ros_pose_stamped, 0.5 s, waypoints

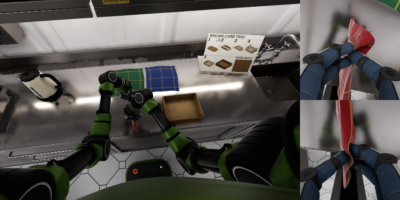R 420 43 133, 0 0 -100, 19 -98 0, 0, tips 0 -8 144, 12 2 146, -12 2 145. L 580 74 133, 0 0 -100, 19 -98 0, 0, tips 0 7 146, 12 -4 147, -12 -4 146. Base. Camera 99 -9 928, 48 -7 -88, -15 -99 0
right_pose: {position: {x: 0.4200, y: 0.0427, z: 0.1333}, orientation: {x: -0.995, y: -0.098, z: 0.001, w: 0.001}}
right_gripper: {position: 0.0000}
right_thumb: {thumb_x: 0.0000, thumb_y: -0.0078, thumb_z: 0.1441}
right_index: {index_x: 0.0115, index_y: 0.0022, index_z: 0.1458}
right_middle: {middle_x: -0.0115, middle_y: 0.0020, middle_z: 0.1455}
left_pose: {position: {x: 0.5803, y: 0.0735, z: 0.1333}, orientation: {x: 0.995, y: 0.095, z: -0.002, w: 0.000}}
left_gripper: {position: 0.0000}
left_thumb: {thumb_x: 0.0000, thumb_y: 0.0068, thumb_z: 0.1459}
left_index: {index_x: 0.0115, index_y: -0.0037, index_z: 0.1472}
left_middle: {middle_x: -0.0115, middle_y: -0.0037, middle_z: 0.1461}
base: {forward: 0.0000, left: 0.0000, turn_left: 0.000}

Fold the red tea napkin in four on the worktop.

right_pose: {position: {x: 0.4099, y: 0.0443, z: 0.1431}, orientation: {x: -0.980, y: -0.201, z: 0.003, w: 0.001}}
right_gripper: {position: 0.0004}
right_thumb: {thumb_x: 0.0000, thumb_y: 0.0195, thumb_z: 0.1270}
right_index: {index_x: 0.0115, index_y: -0.0192, index_z: 0.1335}
right_middle: {middle_x: -0.0115, middle_y: -0.0186, middle_z: 0.1331}
left_pose: {position: {x: 0.5613, y: 0.1088, z: 0.1425}, orientation: {x: 0.980, y: 0.201, z: -0.004, w: 0.001}}
left_gripper: {position: 0.0004}
left_thumb: {thumb_x: 0.0000, thumb_y: -0.0244, thumb_z: 0.1254}
left_index: {index_x: 0.0115, index_y: 0.0225, index_z: 0.1318}
left_middle: {middle_x: -0.0115, middle_y: 0.0188, middle_z: 0.1331}
base: {forward: 0.0001, left: 0.0001, turn_left: 0.000}
